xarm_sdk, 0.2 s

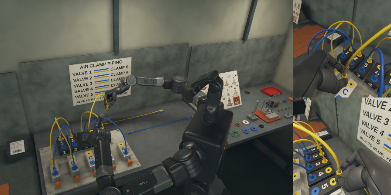R 646 -138 225, -8 61 -79, 99 13 0, 2, tips 16 35 124, 16 59 127, 7 45 63, -10 43 55, -22 42 51. L 568 162 206, 23 -57 -79, -93 -37 0, 1, tips 13 -36 124, 15 -60 126, 7 -45 62, -10 -43 56, -22 -42 51. Base. Camera -130 971 1110, 36 -78 -52, -89 -45 5
right.set_servo_cartesian([646.3, -137.9, 225.0, -179.7, -38.0, 97.4])
right.set_gripper_position(14)
right.move_thumb(16.5, 35.3, 123.8)
right.move_index(15.5, 58.7, 126.5)
right.move_middle(6.6, 45.0, 62.8)
right.move_ring(-10.5, 43.2, 55.4)
right.move_little(-22.0, 41.9, 50.7)
left.set_servo_cartesian([567.9, 161.6, 206.4, 180.0, -38.3, -68.0])
left.set_gripper_position(9)
left.move_thumb(13.2, -36.5, 124.1)
left.move_index(15.5, -60.2, 125.8)
left.move_middle(6.9, -44.7, 62.3)
left.move_ring(-10.3, -43.3, 55.8)
left.move_little(-22.0, -41.6, 50.7)
base.move(0.0, 0.0, 0.0)

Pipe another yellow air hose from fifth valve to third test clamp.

right.set_servo_cartesian([652.6, -124.9, 179.8, -180.2, -37.8, 97.2])
right.set_gripper_position(0)
right.move_thumb(17.8, 51.4, 118.0)
right.move_index(18.0, 42.8, 121.2)
right.move_middle(6.6, 45.0, 62.9)
right.move_ring(-10.7, 43.5, 55.2)
right.move_little(-21.5, 41.8, 50.7)
left.set_servo_cartesian([581.1, 149.3, 161.2, 179.4, -38.0, -67.6])
left.set_gripper_position(0)
left.move_thumb(14.7, -52.5, 118.1)
left.move_index(18.3, -43.1, 119.9)
left.move_middle(6.9, -44.8, 62.3)
left.move_ring(-10.8, -43.7, 55.1)
left.move_little(-21.4, -41.1, 50.3)
base.move(-0.2, -0.1, 0.0)
